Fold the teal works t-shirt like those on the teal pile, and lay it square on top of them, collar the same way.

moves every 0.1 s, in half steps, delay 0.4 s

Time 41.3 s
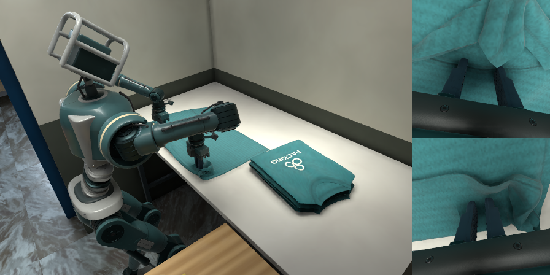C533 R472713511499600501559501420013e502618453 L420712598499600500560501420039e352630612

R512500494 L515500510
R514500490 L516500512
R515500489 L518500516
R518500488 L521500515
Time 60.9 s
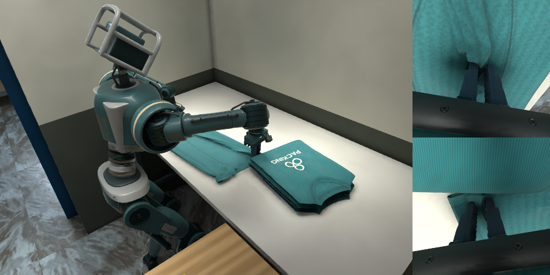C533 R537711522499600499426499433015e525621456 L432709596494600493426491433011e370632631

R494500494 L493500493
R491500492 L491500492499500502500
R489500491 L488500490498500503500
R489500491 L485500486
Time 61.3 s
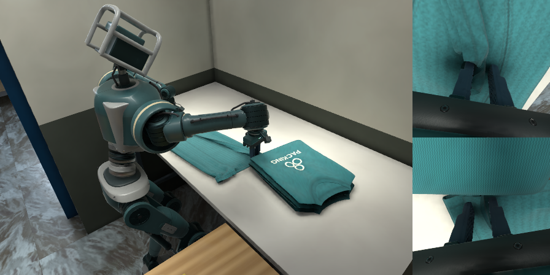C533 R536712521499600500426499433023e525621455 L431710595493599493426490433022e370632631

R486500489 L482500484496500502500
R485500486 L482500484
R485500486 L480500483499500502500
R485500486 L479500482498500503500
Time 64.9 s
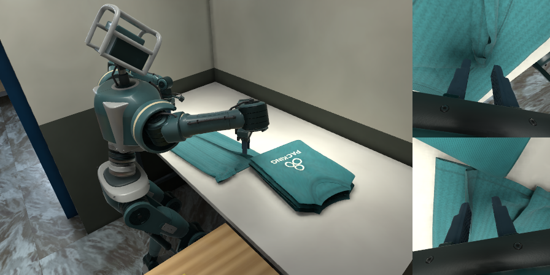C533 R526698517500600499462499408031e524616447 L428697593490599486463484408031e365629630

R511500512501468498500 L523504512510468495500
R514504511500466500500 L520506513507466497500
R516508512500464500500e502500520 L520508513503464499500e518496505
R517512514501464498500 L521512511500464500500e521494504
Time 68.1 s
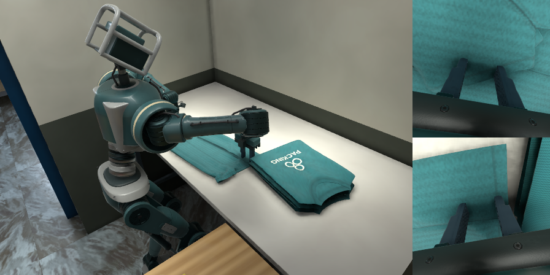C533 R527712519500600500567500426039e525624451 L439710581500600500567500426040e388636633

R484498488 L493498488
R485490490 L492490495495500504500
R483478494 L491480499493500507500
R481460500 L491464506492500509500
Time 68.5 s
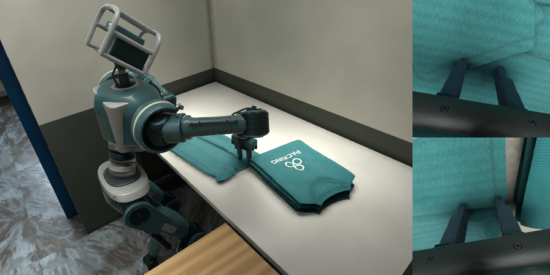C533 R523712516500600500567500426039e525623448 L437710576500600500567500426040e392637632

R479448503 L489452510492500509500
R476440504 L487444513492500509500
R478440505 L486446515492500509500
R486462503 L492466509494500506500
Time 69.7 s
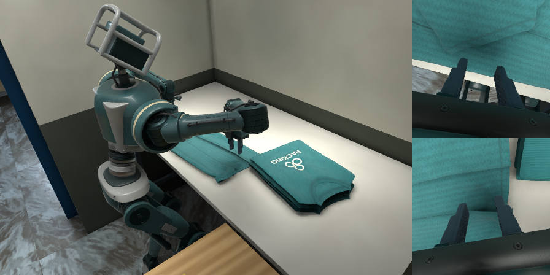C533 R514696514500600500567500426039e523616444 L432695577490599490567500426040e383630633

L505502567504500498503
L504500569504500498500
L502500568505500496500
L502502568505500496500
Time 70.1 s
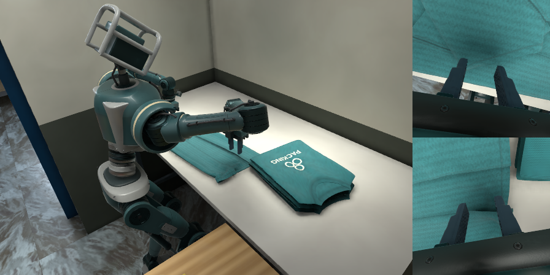C533 R514696514500600500567500426039e523616444 L433695590492599492567500426040e372630632

L505502567
L505500567502500497500
L502500568505500496500
L502502568505500496500
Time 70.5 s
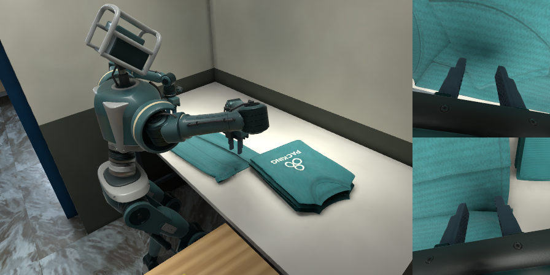C533 R514696514500600500567500426039e523616444 L433695605494600495567500426043e365630630

L505502567505500496500
L504502569
L502500563504500498500
Re500502500 L501500539e500492500
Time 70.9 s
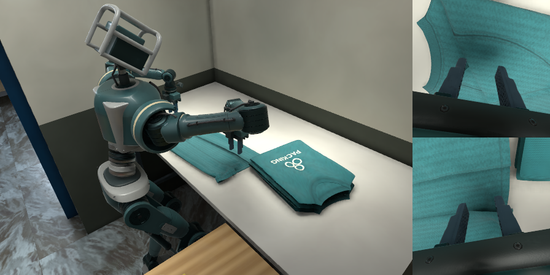C533 R514696514500600500567500426039e523616444 L434695620497600497567500426043e362630629

Re500494504 L501500513
R500500500
hold
hold
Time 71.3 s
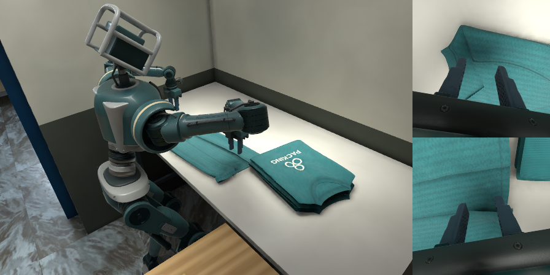C533 R514696514500600500567500426039e523616444 L434696633499600499567500426043e361630629

hold
hold
L504500500 B499501501
L508500498 B498502501
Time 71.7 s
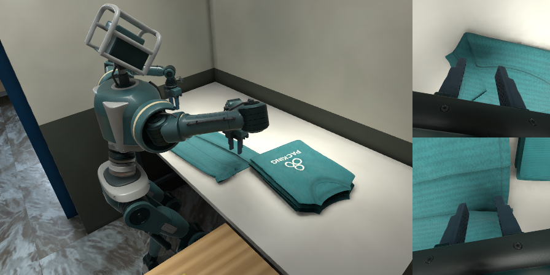C533 R514696514500600500567500426039e523615444 L435696636499600500567501426043e361628629

L511500498 B497503502
L514500497 B497503502
L518500495500502500500 B496504503
L522500495 B495505504
L525500495501502498500 B494507505
L528500494 B493507505
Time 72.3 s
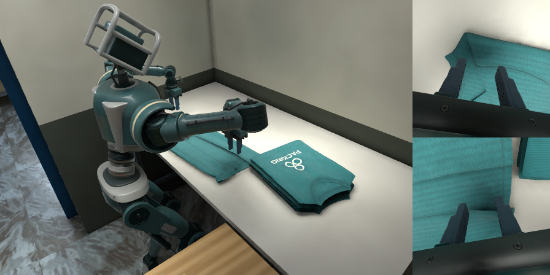C533 R513696515500600500567500426039e522615445 L435696636499600500567501426043e361628629

L530500494500502500500 B493508505
L532498492 B492508506
L536500493500502500500 B491509506
L537500491500504500500 B491509507
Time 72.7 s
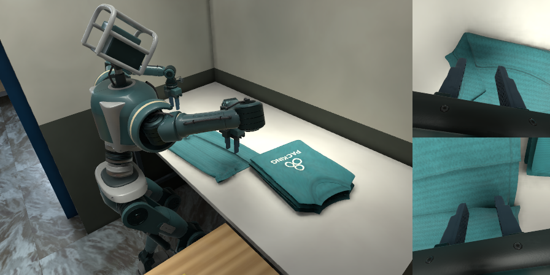C533 R510696516500600500568500427039e520615447 L435696636499600500567501426043e361628631

L541500489 B491510507
L543500491500504500500 B490511507
L544500489 B489511508
L545500488501504498500 B489511508
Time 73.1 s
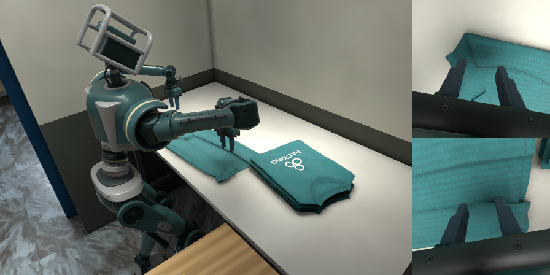C533 R505696520500600500569500428039e516615450 L435696636499600500568501426043e361628633

L547500489 B489512508
L549500491500504500500 B488512508
L547500490e549496501 B488512509
L547500487500502500500e548494499 B488512509
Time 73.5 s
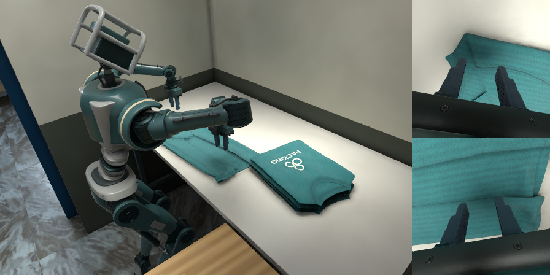C533 R499696523500600500571500429039e511615454 L435696636499600500567501426043e361629635

L551500489501504498500e550498497 B488513509
L549500489e548500497 B488512508
L547500488500504500500 B489512508
L548500487500504500500 B489512508
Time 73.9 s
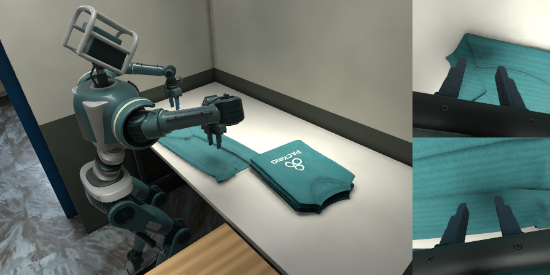C533 R490696527500600500573500431039e505616458 L435696636499600500567501426043e361629636

L547502489 B489512509
L544500490500502500500 B489511509
L544498490500504500500 B489511508
L543500489 B490511507
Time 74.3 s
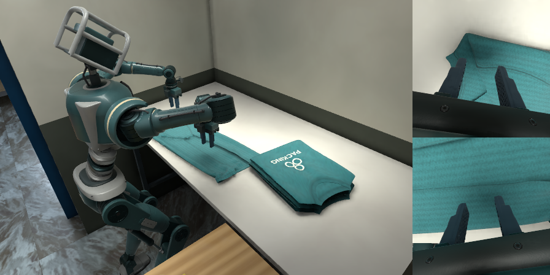C533 R482696531500600500574500433039e499616462 L435696636500600501567501426043e361628635

L539500491501504498500 B490510507
L538500493 B491509507
L535500493500502500500 B492509506
L533500492500502500500 B492509505
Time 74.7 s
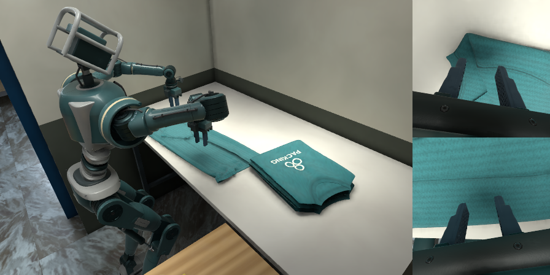C533 R475696535500600500576500435039e493616466 L435696636499600500567501426043e361629634

L529500494 B492508505
L527500494500502500500 B493507505
L524500494 B495506505
L522500496500502500500 B495505504
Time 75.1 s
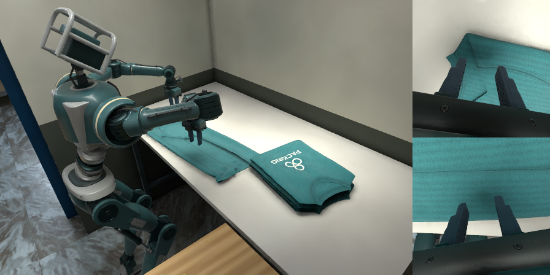C533 R469696537500600500577500437039e488616470 L435696636500600500567501426043e360630632

L517500496e517494493 B496504503
L513500495 B497503502
L510498498 B498502502
L508500500 B498502501
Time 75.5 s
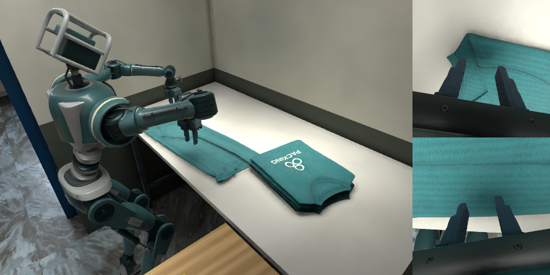C533 R464696539500600500578500438039e485616472 L434696636499600500568501426043e360631630

hold
hold
hold
R515500481500502500500 L518500481501500499500
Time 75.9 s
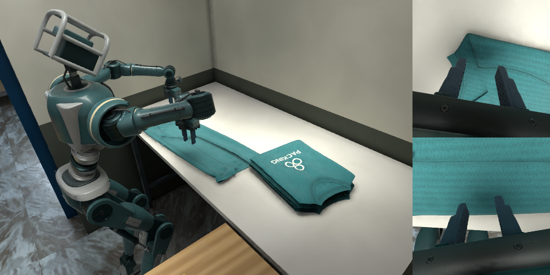C533 R462696540500600500579500438039e483616473 L434696636499600500568501426043e360630629

R529500462500504500503 L534500460504498496500
R536502455500506500500 L543498450504498496500
R536502455500506500500 L542500451504498496500
R538502456500504500500 L540500453504498496500
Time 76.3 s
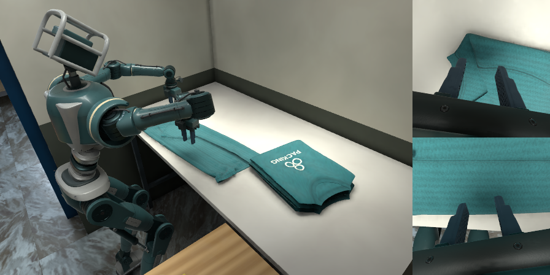C533 R461696540500600500579500438039e482616473 L434696636499600500568501426043e360630629

R538502456500504500500 L540500453505498494500
R538500456500506500500 L542500451e534492477
R535500456501506499500e485506451 L540500453504500496500
R535500456501506499500e484504453 L542498454505498494500
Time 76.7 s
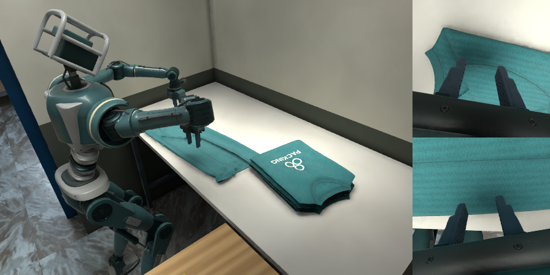C533 R468696531500600500576500436042e482618461 L442696627502600503569500427043e367631626

R535502456 L540500453505498494500
R538502456500504500500 L540502453504498496500
R538500456499506499503 L542500454504498496500
R538500456499506499500 L542500454504498496500
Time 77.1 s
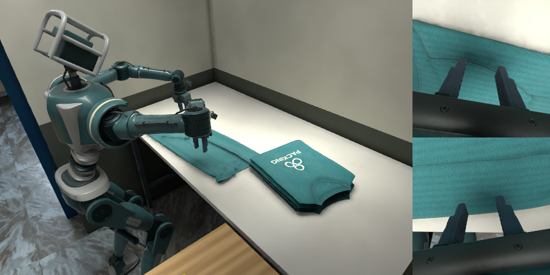C533 R476696521500600500574500433042e479620449 L451696616506600506570501428043e374630621

R536502457500504500500 L542500454504500496500
R538502456500504500500 L540498453504500496500
R536502455500506500500 L540498453504498493500
R536500457500506500500 L540498453504498493500
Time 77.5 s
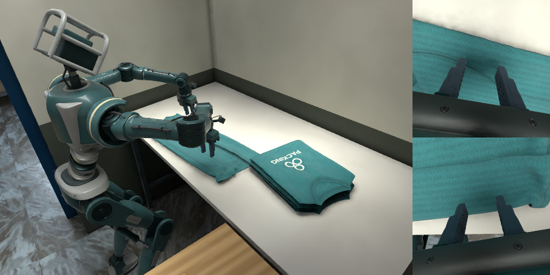C533 R483696513500600500572501430042e475622439 L459696607509599509571501429043e382630614

R534500460499504499500 L538500456504498496500
R522502474 L526500472
L508500491501500499500
hold
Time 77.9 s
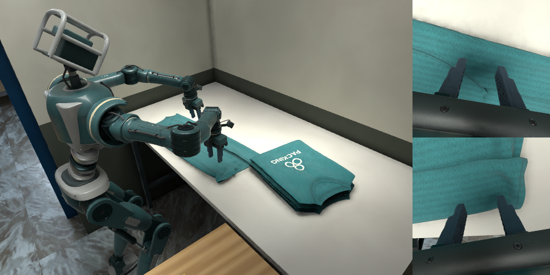C533 R491697503500600500569500428045e471625432 L468696597511599512571501430043e390631606

hold
R500500500
hold
L500500500
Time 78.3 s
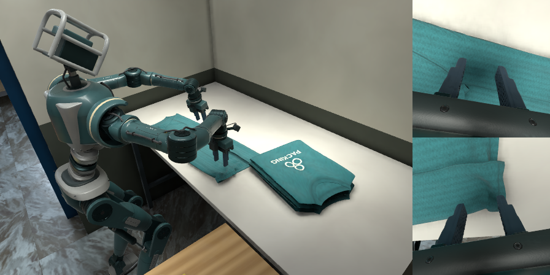C533 R497697496500600500567500426045e468627428 L475696590514598515572500431043e394632599

R499500501
R497500503 B500498500
R495500506 B500497500
R495500506 B500496499
R493500507 B500496499
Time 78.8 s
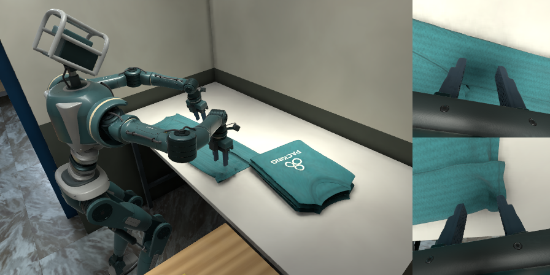C533 R497697496500600500567500426045e468627428 L474696590514598515572500431043e394632599

R495500509 B500495499
R493500510 B500494499
R491500510 B500493499
R489500512 B500493499
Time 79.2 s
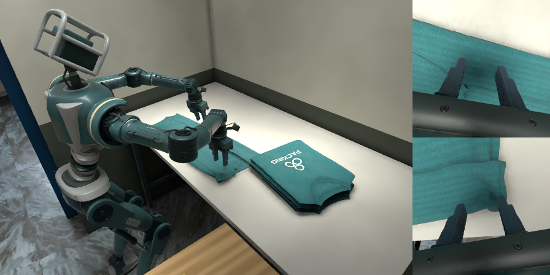C533 R496697496500600500568500426045e469626428 L475696589514598515572500431043e395632599

R487500515 B501492499
R485500516 B501491499
R488500516 B500490499
R485500516 B500489499
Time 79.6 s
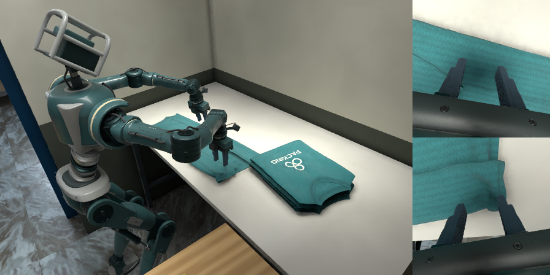C533 R496697496500600500567500426045e472626427 L477696587514598515572500430043e397632597

R483500519e508490512 B500489499
R484500521501498501500e508488512 B501488498
R484500521 B501487498
R481500521 B500487498
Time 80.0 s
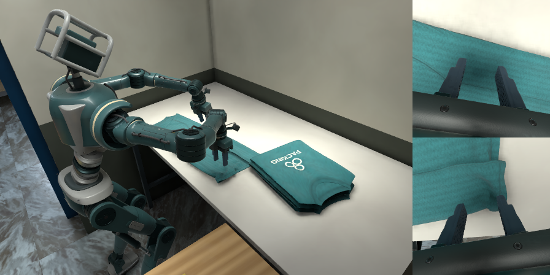C533 R496697496500600499567499426045e476625426 L480696584514598515572500430043e400632594

R480500522 B500487498
R479500524 B500486498
R480500522 B501485498
R480500525500498500500 B501484498
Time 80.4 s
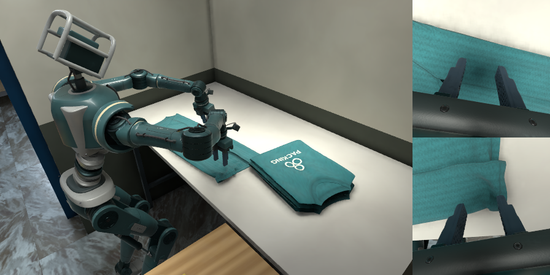C533 R496697496500600500567500426045e481624425 L484696580515598515571500430043e404632590

R479500527 B500484498
R478500526 B500484498
R476500524 B500484498
R476500527e511486530 B501484498
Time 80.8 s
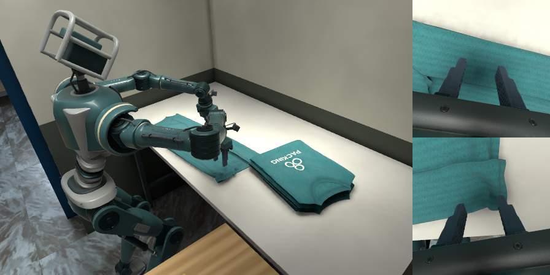C533 R496697496500600500567500426045e487623424 L489696574515598515571500429043e409632585

R478500528 Le500496500 B501484498
R478498528500498500500 B501483498
R475500529 B500483498
R474502527 B500482497
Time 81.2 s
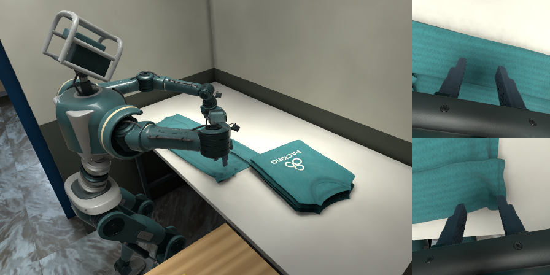C533 R496697496500600500567500426045e494621424 L494696568515598515570500429043e414632580

R475500529 B500482497
R477500527 B501483498
R475500529499498502500 B501483498
R475500529 B501483498
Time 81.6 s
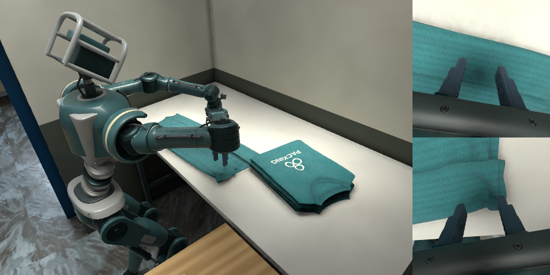C533 R496697496500600500567500426045e501619425 L500696562515598515570500429043e420631574

R478500529 B500483498
R477500527 B500483498
R477500528 B500483497
R477500528500498500500 B501483497
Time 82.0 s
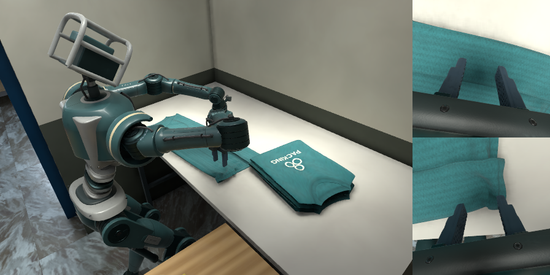C533 R496697496500600500567500426045e507618426 L505696556515598514569500428043e426631568

R478500526 B501483498
R478500526 B501484498
R478500526 B500484498
R478500526 B500484498
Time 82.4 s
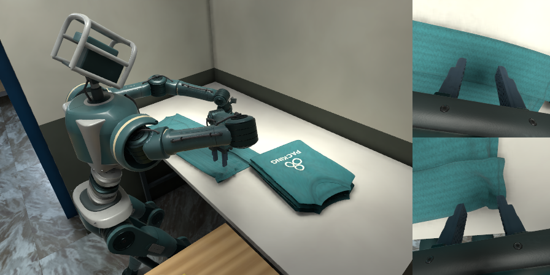C533 R496697496500600500567500426045e513617427 L511696549515598514569500428043e431631563

R480500525500498500500 B500485498
R481500523e499492533 B501486498
R481500523 B501486498
R481500523 B500486498
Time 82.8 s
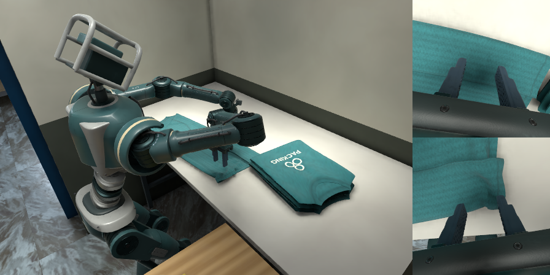C533 R496697496500600500567500426045e518617429 L516696543515598514568500427043e437631557

R481500520 B500487498
R484500520 B500488499
R485500519500498500500 B501489499
R486500517 B501489499
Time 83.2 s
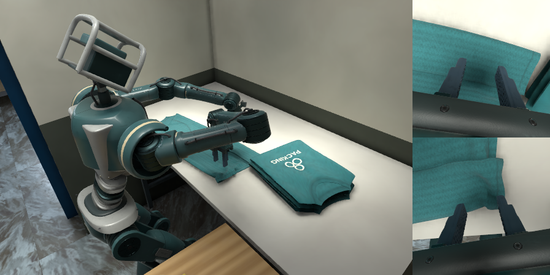C533 R497697496500600500567499426045e522616431 L520695539515598514568500427043e441631552

R486500517 B500490498
R486500517 B500490498
R489500514 B500491499
R490500512 B500492499
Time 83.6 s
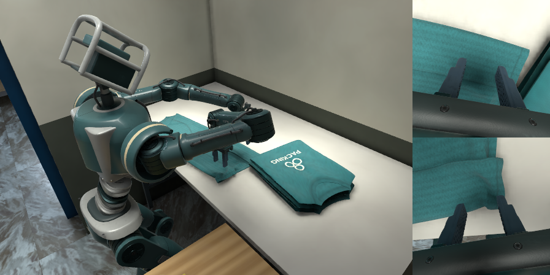C533 R496697496500600500567500426045e525616432 L524696534515598514568500426043e445631548

R490500512 B500493499
R490500510 B500494499
R493500509 B500495499
R494500508 B500495499
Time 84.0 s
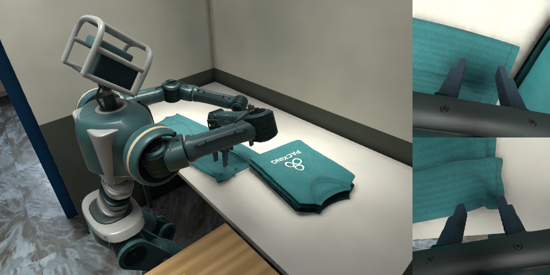C533 R497697496500600500567500426045e527616432 L528696529515598514567500426043e448631544

R495500506 B501496500
R496500505 B501497500
B500498500
R498500503
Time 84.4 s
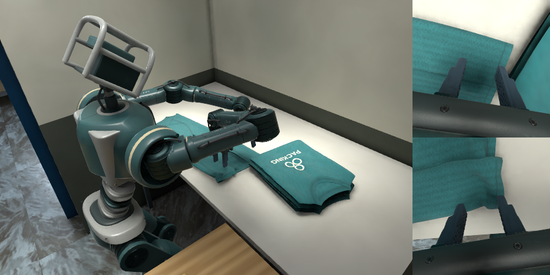C533 R496697496500600500567500426045e528616433 L530696527515598514567500426043e450631542

hold
hold
hold
hold
